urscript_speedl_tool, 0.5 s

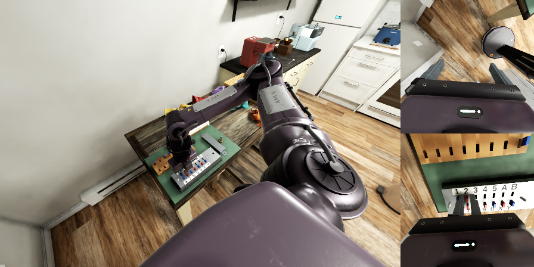R -70 595 307, 0 100 0, 76 0 65, 14. L -480 294 45, 0 100 0, 99 0 -11, 110. Base. Head -42 48. Camera 660, 0 74 67, 100 0 0

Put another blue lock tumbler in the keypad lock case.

speedl(in_tool([0.008, 0.000, -0.030, 0.00, 0.00, 0.00]), a=5) # right
rq_move(223) # right
speedl(in_tool([0.000, 0.000, 0.000, 0.00, 0.00, 0.00]), a=5) # left
rq_move(0) # left
set_base([0.000, 0.000, 0.000])
set_head([0.00, 0.00])
